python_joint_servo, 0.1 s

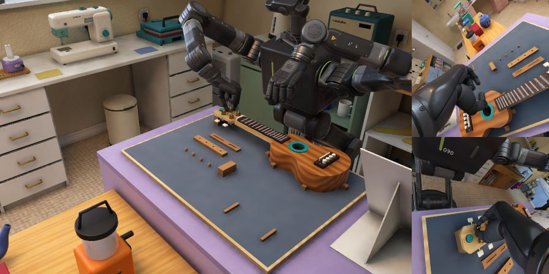R joints 136 21 -122 92 -15 71 88, 393 -16 87, -3 3 -100, -73 68 5, 4, tips 11 33 125, 16 59 127, 7 45 63, -10 43 56, -22 42 50. L joints 150 60 -103 119 94 -85 59, 434 235 203, 0 0 -100, -100 0 0, 10, tips 17 -29 106, 17 -65 108, 6 -43 74, -10 -40 66, -21 -39 59. Torso joints 166. Base. Camera 1245 870 686, -55 -66 -51, -77 64 -1
right.servo_j([2.370, 0.358, -2.124, 1.612, -0.256, 1.236, 1.529])
right.gripper.move(0.004)
right.move_thumb(0.011, 0.033, 0.125)
right.move_index(0.016, 0.059, 0.127)
right.move_middle(0.007, 0.045, 0.063)
right.move_ring(-0.010, 0.043, 0.056)
right.move_little(-0.022, 0.042, 0.050)
left.servo_j([2.617, 1.046, -1.803, 2.079, 1.648, -1.480, 1.021])
left.gripper.move(0.010)
left.move_thumb(0.017, -0.029, 0.106)
left.move_index(0.017, -0.065, 0.108)
left.move_middle(0.006, -0.043, 0.074)
left.move_ring(-0.010, -0.040, 0.066)
left.move_little(-0.021, -0.039, 0.059)
torso.move(0.166)
base.move(0.000, 0.000, 0.000)

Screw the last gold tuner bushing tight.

right.servo_j([2.385, 0.354, -2.106, 1.586, -0.248, 1.283, 1.528])
right.gripper.move(0.003)
right.move_thumb(0.012, 0.034, 0.124)
right.move_index(0.016, 0.059, 0.126)
right.move_middle(0.007, 0.045, 0.064)
right.move_little(-0.022, 0.042, 0.051)
left.servo_j([2.618, 1.046, -1.802, 2.080, 1.648, -1.481, 1.022])
left.move_middle(0.006, -0.044, 0.074)
left.move_little(-0.022, -0.039, 0.059)
